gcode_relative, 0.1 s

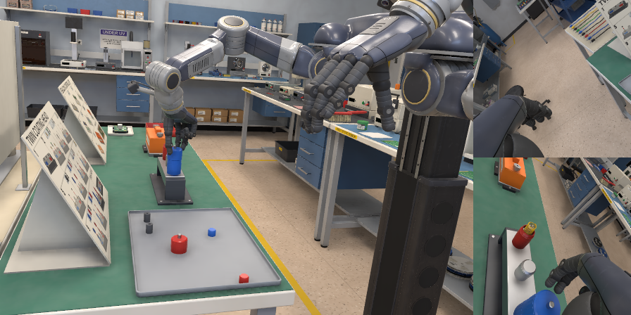R 477 -317 1011, 0 -1 -100, -58 -82 1, 49, tips 15 15 124, 24 79 126, 7 79 125, -10 41 66, -21 39 59. L 362 380 1226, 0 0 -100, -100 0 0, 96, tips 15 12 123, 21 -106 124, 4 -106 125, -13 -107 122, -28 -104 102. Base. Camera 664 867 1314, -29 -92 -26, -96 28 8

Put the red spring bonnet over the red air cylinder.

T1 G91 G1 X0.1 Y1.7 Z10.1 A-0.1 B0.0 C1.0 S39.9
